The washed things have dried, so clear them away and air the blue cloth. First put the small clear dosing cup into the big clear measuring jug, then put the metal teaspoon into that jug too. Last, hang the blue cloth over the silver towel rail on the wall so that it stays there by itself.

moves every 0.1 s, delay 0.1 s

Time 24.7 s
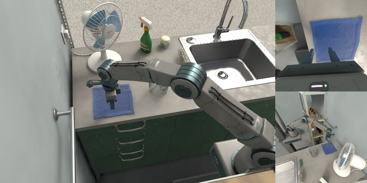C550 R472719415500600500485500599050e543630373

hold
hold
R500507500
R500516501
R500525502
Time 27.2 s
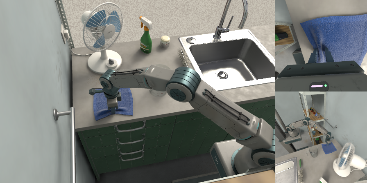C550 R472734416499600500485500599026e540637376

R500502500500500500495
hold
R500501500500500500495
hold
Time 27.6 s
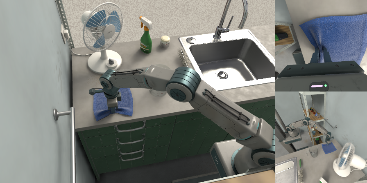C550 R472734416499600500485500599016e540637376

R501502500500500499497
hold
R500502500500500500497
hold
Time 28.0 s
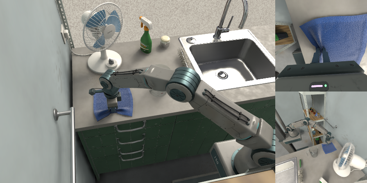C550 R472734416500600500485500599010e540637376

hold
hold
R500490502500498500497
R499478505501495501500
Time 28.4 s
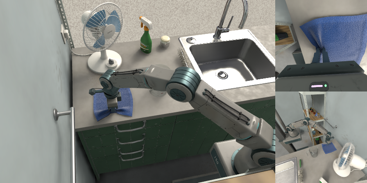C550 R472734416499600500485500599008e540637376

R498460509502493503500
R498448510503491503500
R498441511503490504500
R498441512503489504500
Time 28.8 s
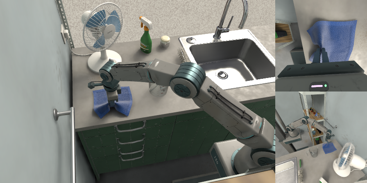C550 R471720419496600502476497597005e544630376

R497440512503489504500
R497440511503489504500
R498440507503488504500
R499440503503487504500
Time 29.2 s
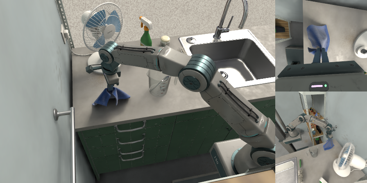C550 R470696424490599505462491592005e550622376

R499440495503486505500
R499442488504485505500
R501445478504485505500
R502449469504484506500
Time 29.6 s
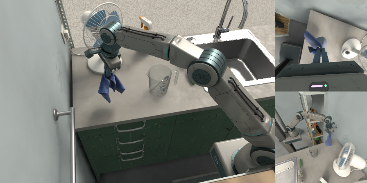C550 R469672423482598507446484582005e556614374

R503455460504484506500
R504460455504484506500
R504467449504485505500
R505473446503485505500
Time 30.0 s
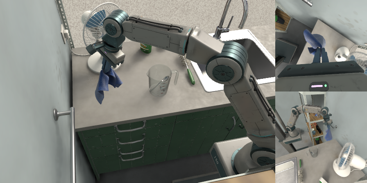C550 R470654408473596508431475567005e565602365

R506478444503486505500
R506480443503486505500
R505480442503486505500
R505480442503486504500
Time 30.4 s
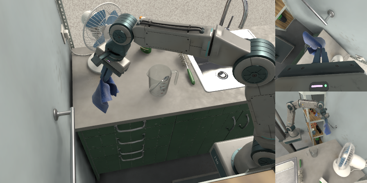C550 R472644386465593506421467551005e577592355

R506481443504486504500
R506481443504486505500
R503481442503486505500
R498481442503485505500
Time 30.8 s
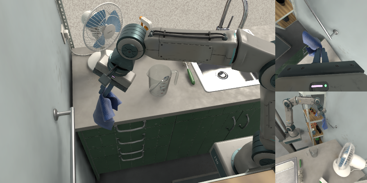C550 R474637366459591504415460535005e586587346

R486485445504483506500
R473487449504482507500
R459492459504483506500
R449497469504484506500
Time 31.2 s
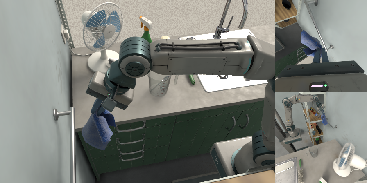C550 R470629341451587498414451511005e587586342

R443501479504485506500
R444502485503486506500
R455502490502489505500
R468502494502493504500
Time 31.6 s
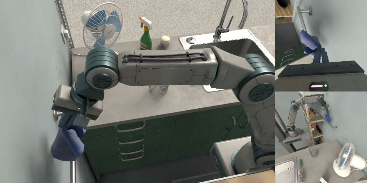C550 R449629330446584491417445490005e567596343

R484500497
hold
hold
hold
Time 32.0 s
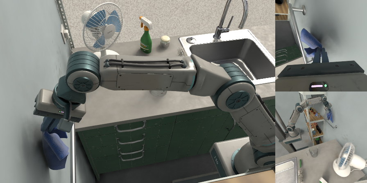C550 R440630329444582489420443484005e559602342

hold
hold
hold
hold
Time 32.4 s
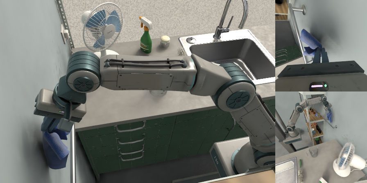C550 R440630329444582489420443485005e559602342

hold
hold
hold
R500499500500499500500
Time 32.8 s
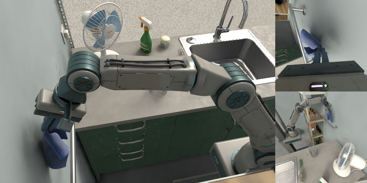C550 R440630329444582489420443485005e559602343

hold
R500500500
hold
hold
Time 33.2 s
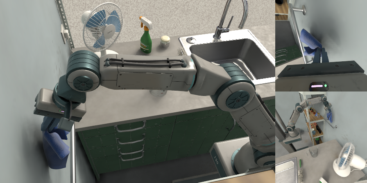C550 R440629329444582488420443484005e559602343

hold
hold
hold
hold
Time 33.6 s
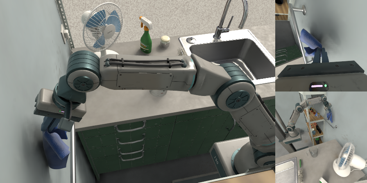C550 R440630329444582488420443484005e559602343

hold
hold
hold
hold
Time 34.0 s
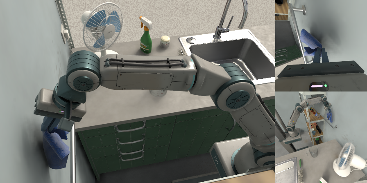C550 R440630329444582488420443484005e559602343

hold
hold
hold
R498510500
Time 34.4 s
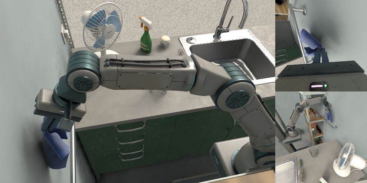C550 R440630329444582488420443484005e559602343

R497522499
R495536499
R496543499
R497547500
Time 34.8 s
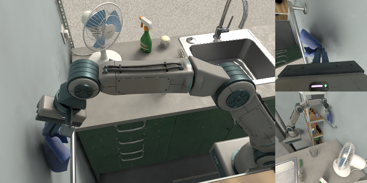C550 R439637328444582488420443484005e559602343

R499546500
R503542501
R508534502
R518513504
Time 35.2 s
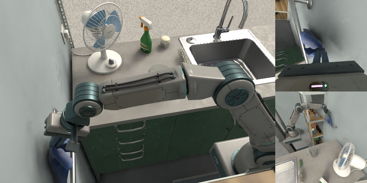C550 R438656328444582488420443484005e559601345

R526494505
R531487505
R530494506501500499500
R524511505501500497500
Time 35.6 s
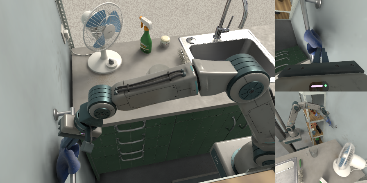C550 R448657330443582488420442484005e567596346

R518525504501499496500
R515533503501499495500
R515533504501500495500
R513532503501500496505
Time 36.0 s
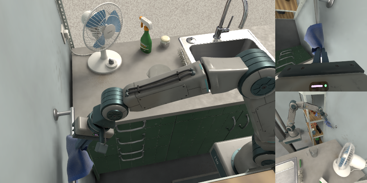C550 R456665332447584489417446483005e572593346

R508531502500500497500
R502529501
R499524500
R498513499
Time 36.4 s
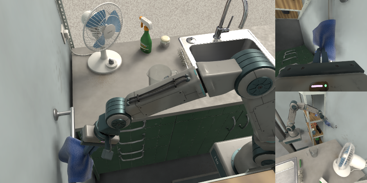C550 R459677333451587489415450483005e570594347

hold
R500500500
hold
hold
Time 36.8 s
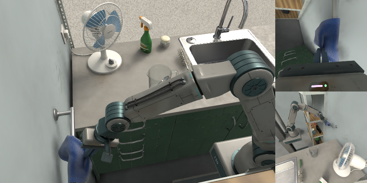C550 R459681333451586489415450483005e569595347

hold
hold
hold
hold
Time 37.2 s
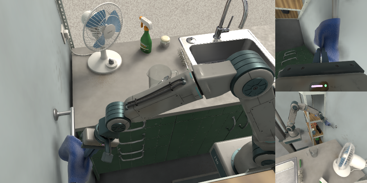C550 R459681333451586489415450483005e569595347

hold
hold
hold
hold
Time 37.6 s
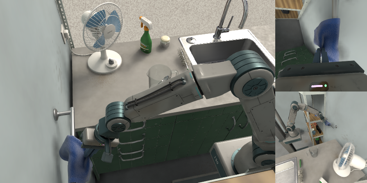C550 R459681333451586489415450483005e569595347

hold
hold
hold
hold
